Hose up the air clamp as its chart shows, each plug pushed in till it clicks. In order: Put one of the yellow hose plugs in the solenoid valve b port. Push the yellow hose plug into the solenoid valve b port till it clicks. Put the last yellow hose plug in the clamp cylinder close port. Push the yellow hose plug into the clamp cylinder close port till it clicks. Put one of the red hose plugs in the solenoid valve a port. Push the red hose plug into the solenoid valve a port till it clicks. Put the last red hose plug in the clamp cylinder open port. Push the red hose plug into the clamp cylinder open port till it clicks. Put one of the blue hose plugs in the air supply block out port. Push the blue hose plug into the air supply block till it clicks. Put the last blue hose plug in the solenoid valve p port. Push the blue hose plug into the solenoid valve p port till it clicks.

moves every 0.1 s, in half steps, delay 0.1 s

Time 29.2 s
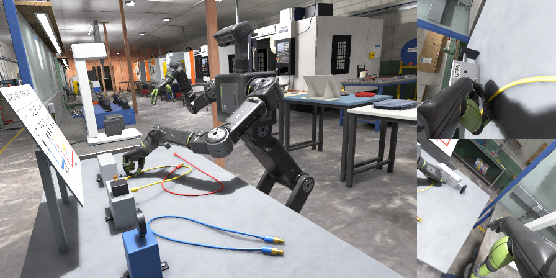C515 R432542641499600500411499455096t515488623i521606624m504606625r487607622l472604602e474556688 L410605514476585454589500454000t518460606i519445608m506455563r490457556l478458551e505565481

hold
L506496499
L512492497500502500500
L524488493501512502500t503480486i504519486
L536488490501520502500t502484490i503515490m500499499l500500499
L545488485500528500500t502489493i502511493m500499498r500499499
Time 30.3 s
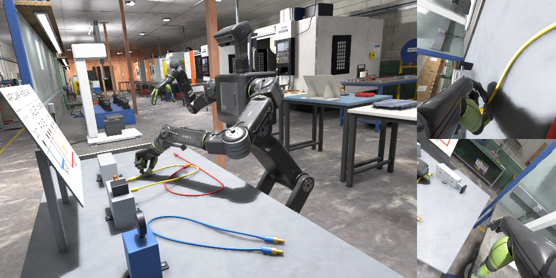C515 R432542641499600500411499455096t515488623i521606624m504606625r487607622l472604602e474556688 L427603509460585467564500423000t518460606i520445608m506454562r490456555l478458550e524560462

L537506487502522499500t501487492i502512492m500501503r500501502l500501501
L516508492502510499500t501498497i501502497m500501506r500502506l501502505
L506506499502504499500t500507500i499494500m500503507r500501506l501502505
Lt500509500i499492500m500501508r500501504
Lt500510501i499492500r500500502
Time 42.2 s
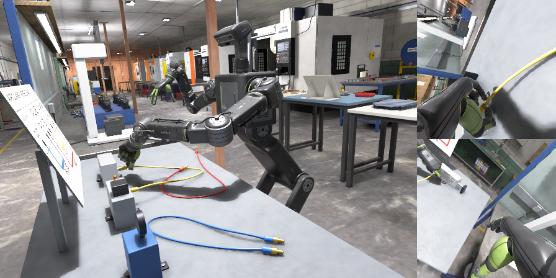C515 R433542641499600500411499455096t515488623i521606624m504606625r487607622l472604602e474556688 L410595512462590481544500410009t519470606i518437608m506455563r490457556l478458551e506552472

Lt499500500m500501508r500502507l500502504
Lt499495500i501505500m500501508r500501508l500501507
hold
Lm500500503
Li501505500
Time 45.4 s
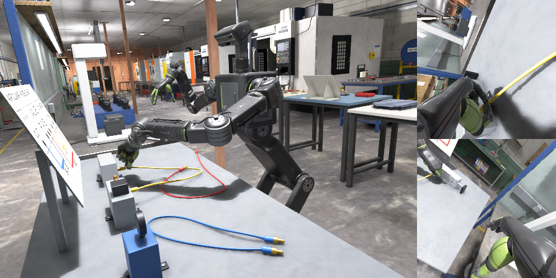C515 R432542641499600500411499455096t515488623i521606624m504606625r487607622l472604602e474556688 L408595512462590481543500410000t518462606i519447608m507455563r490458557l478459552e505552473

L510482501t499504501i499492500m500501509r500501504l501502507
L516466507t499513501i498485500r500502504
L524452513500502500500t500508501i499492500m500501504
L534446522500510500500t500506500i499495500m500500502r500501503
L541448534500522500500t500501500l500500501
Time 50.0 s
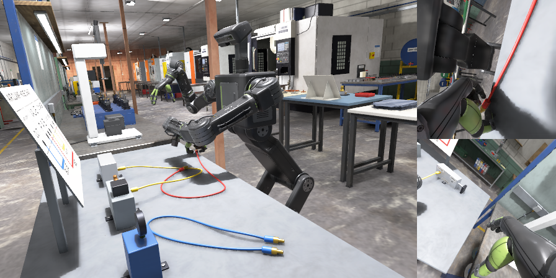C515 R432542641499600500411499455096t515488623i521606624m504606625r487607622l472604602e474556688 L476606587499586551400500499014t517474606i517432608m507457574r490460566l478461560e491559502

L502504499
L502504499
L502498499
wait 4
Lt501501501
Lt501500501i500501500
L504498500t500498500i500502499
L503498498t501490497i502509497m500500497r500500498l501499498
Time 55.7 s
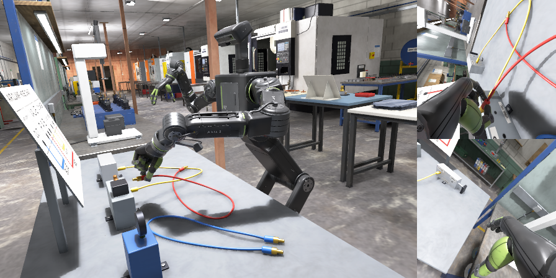C515 R433542641499600500411499455096t515488623i521606624m504606625r487607622l472604602e474557688 L443581446453585477544500410002t519464606i518440607m507455563r490458556l478458551e546541448

Lt500481487i504519487r500499499
hold
hold
hold
L500508500501500497500
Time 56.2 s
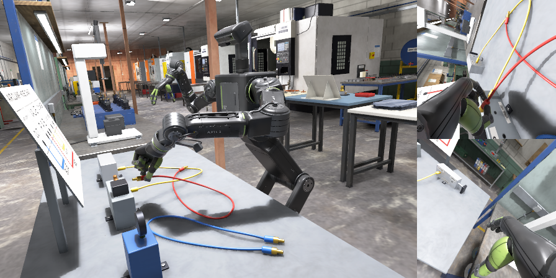C515 R433542641499600500411499455096t515488623i521606624m504606625r487607622l472604602e474557688 L443581446453585477544500410002t518464606i518440607m507455563r490457555l478458551e546541448

L500520500501502495500e488502503
L499534498505504492500e481502504
L498540497505504492500e478508506
L498542497505504492500
L499538498503502493500
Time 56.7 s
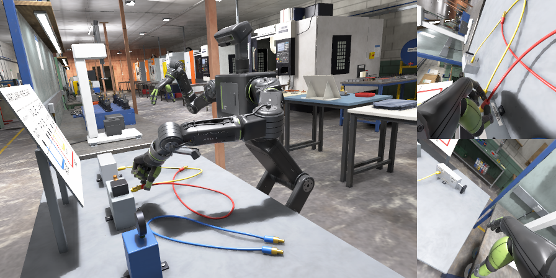C515 R432542641500600500411499455096t515488623i521606624m504606625r487607622l472604602e474557688 L442591445458589482541500409002t518464606i518440607m507455563r490457555l478458551e541543450

L499524498501502495500
L499512498
hold
L502500499
hold
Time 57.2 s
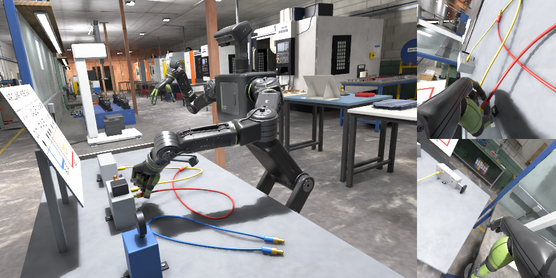C515 R433542641499600500411499455096t515488623i521606624m504606625r487607622l472604602e474557688 L441595445461590482540500409002t518464606i518440607m507455563r490457555l478458551e538545451

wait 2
L500498500500498500500
L497498499
L497496499
L496496498
L496498498
L496498498
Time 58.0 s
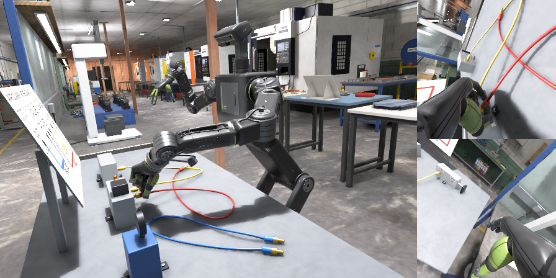C515 R433542641499600500411499455096t515488623i521606624m504606625r487607622l472604602e474557688 L440595444461590482541500409002t518464606i518440607m507455563r490457555l478458551e536545451

L498498497
L496496498
L496496498499500503500
L496496498497500507500
L496498498495500510500
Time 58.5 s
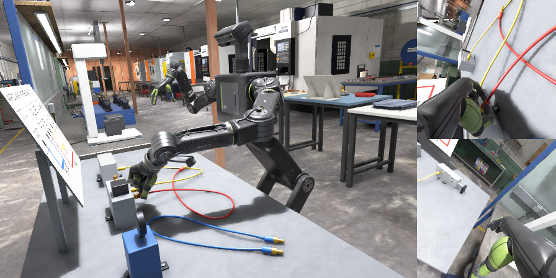C515 R433542641499600500411499455096t515488623i521606624m504606625r487607622l472604602e474557688 L439595444460590482541500409002t518464606i518440607m507455563r490457555l478458551e536545452

L495496496495500510500
L492496495
L492496495499500503500
hold
hold
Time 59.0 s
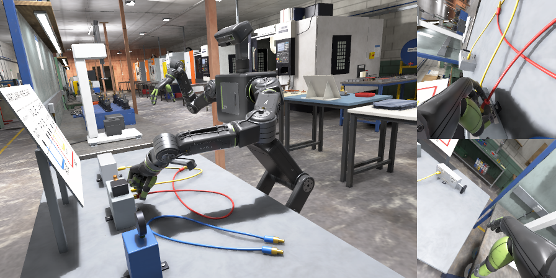C515 R433542641499600500411499455096t515488623i521606624m504606625r487607622l472604602e474557688 L438595443455587480541500409002t519464606i518440607m507455563r490457555l478458551e537546452

hold
L496496498
hold
Lt500489494i502511494
L502496499t500499500i500501500
L507498503t500502500i500498500
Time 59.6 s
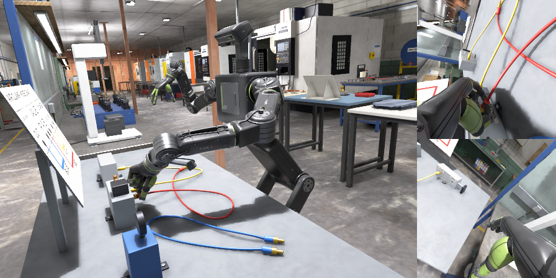C515 R433542641499600500411499455096t515488623i521606624m504606625r487607622l472604602e474557688 L438595443455587480541500409002t519464606i519440607m507455563r490457555l478458551e537546452

L513498506502500499500t500504500i500496500
L520498509
L523496512501500497500
L522498510t500502500i499500500m500501502r500501501l500501501
L512498504502500499500t499502500m500501505r500501502
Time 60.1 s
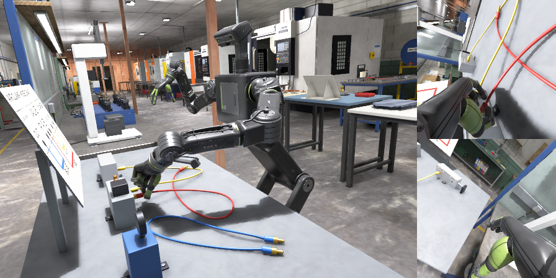C515 R433542641499600500411499455096t515488623i521606624m504606625r487607622l472604602e474557688 L442595445456588480541500409008t519468606i518436607m507455563r490457556l478458551e542546450

L504498500i499500500m500502507r500501505l501502505
Lm500501507r500501504l501501504
Lt499496501i500504501m499500507r500501508l501502507
hold
Lt500496500i501504500
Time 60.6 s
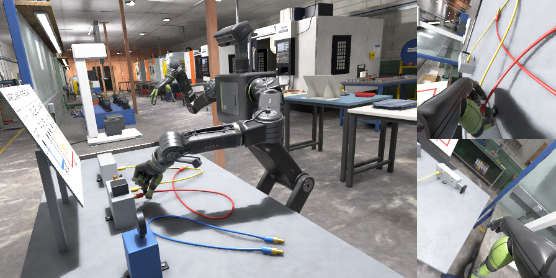C515 R432542641499600500411499455096t515488623i521606624m504606625r487607622l472604602e474557688 L442595445457588481541500409005t517467607i518438608m506457573r490460564l479461558e542546450

Li501505500m500500501
Lt501498500i501505500
Lt500500501i500505500
Lt500504500i500505499
Li501506500
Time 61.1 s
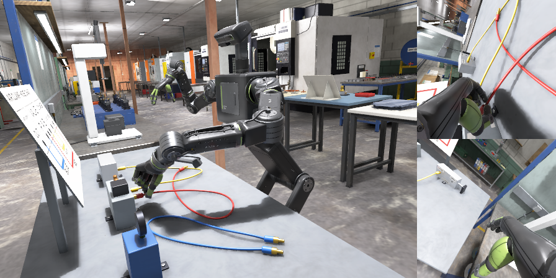C515 R433542641499600500411499455096t515488623i521606624m504606625r487607622l472604602e474557688 L442595445457588481541500409000t518465607i519444608m506457574r490459566l479461559e542546450

Li501505499
Li501505499
Li500505498
Lt500499500i500502499
Lt501492497i502507495m500500498r500500499l500499499
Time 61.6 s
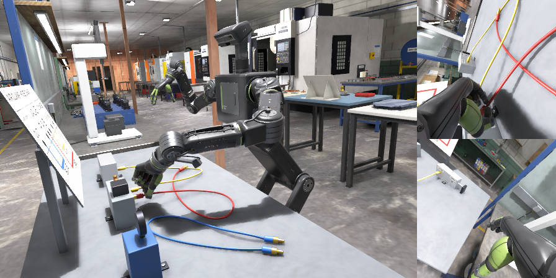C515 R432542641499600500411499455096t515488623i521606624m504606625r487607622l472604602e474557688 L442595446457588481541500409001t518469606i519449608m506457574r490459566l479461559e542546450

Lt500495500i501504498m500499500r500500501l500499500
Lt500496500i499501499
Lt500495498i497505497r500501500
Lt501486493i501514490m500500497r500500497l501500498
Lt503479487i505520484
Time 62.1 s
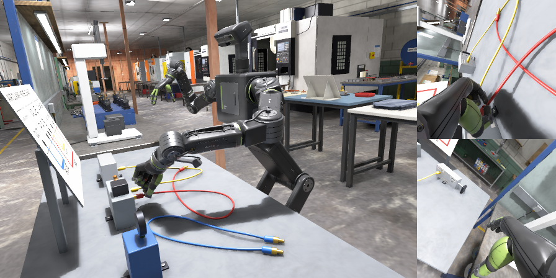C515 R433542641499600500411499455096t515488623i521606624m504606625r487607622l472604602e474557688 L442595445457588480541500409000t517465606i519449608m506456573r490460565l478460559e542546450

L500498500t503478486i505520483m500500497r500500497l501500497
L498498497i505520483m500500497r500500497l501500498
L495498496m500500497l500500498
L493498497m500500497r500500497l500500498
L492498495m500500497r500500497l500500498
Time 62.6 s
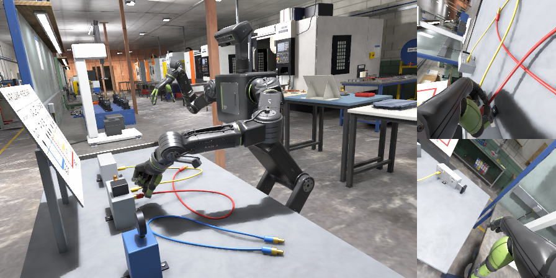C515 R433542641499600500411499455096t515488623i521606624m504606625r487607622l472604602e474557688 L442595445457588481541500409000t518464606i519449608m506456568r490460561l479460555e541546450

L489498493m500500497l500499498
L487498494m500500497r500499497l500499498
L486498492m500500497l500499498
L483496491l500499498
L482496490m500499498r500499499
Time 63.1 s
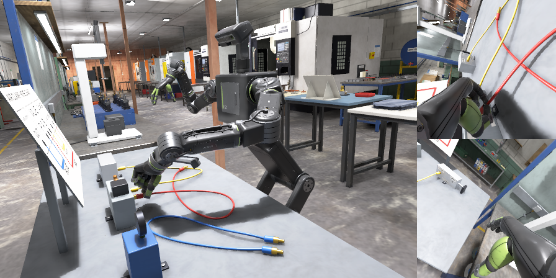C515 R433542641499600500411499455096t515488623i521606624m504606625r487607622l472604602e474557688 L441595445457588481541500409000t518464606i519450607m506456564r490459557l478459552e539546451

L482498490
Lr500499499
Lr499499499
hold
Lr500499499
L483496491i505520485
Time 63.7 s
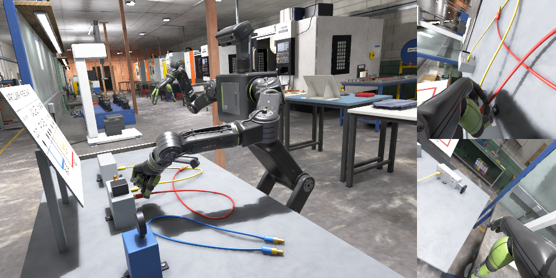C515 R433542641499600500411499455096t515488623i521606624m504606625r487607622l472604602e474556688 L441595444457588481541500409000t518464605i520450607m506455563r490458556l478458551e538546451

L483496494
L484496496
L484496496
L484496496
hold
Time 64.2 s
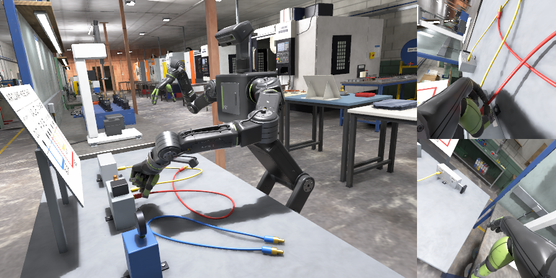C515 R433542641499600500411499455096t515488623i521606624m504606625r487607622l472604602e474557688 L440594445457588481541500409000t518464606i519450607m506455563r490457556l478458551e538546451

L485498495
hold
L486498492
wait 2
L493498497
L501498502
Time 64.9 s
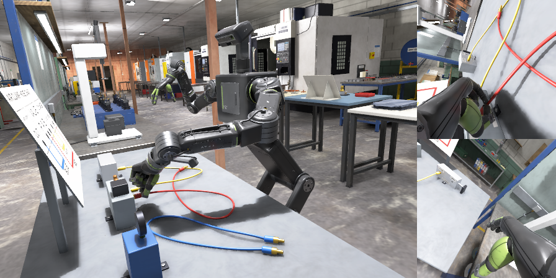C515 R433542641499600500411499455096t515488623i521606624m504606625r487607622l472604602e474557688 L440594445457588480541500409000t518464606i519450607m506455563r490457556l478458551e538546451

L501498502t502483491i503514490m500500502r500501502l500501501
L500498500t501493497i501501497m500501507r500501504l500501503
L503494501t500506500i498486500r500502508l501503506
L508486505t500501500i499491500r500501505l501502507
L512470509t500511502i497483500m500500506e516480492
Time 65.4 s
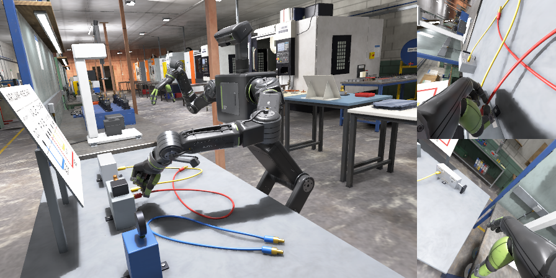C515 R432542641500600500411499455096t515488623i521606624m504606625r487607622l472604602e474557688 L441593446456588480541500409004t518467606i518440607m506456569r490459562l479461557e541546450

L522456513t500506501i499492501m500501504r500500502
L534448517500506500500t499511501i498489500m500501504
L543450525500516500500t499506499i499496500r500500502l500500501
L558454538500530500500t498513504i498486506r500500502
L573462547500542500500t499507504i499495503
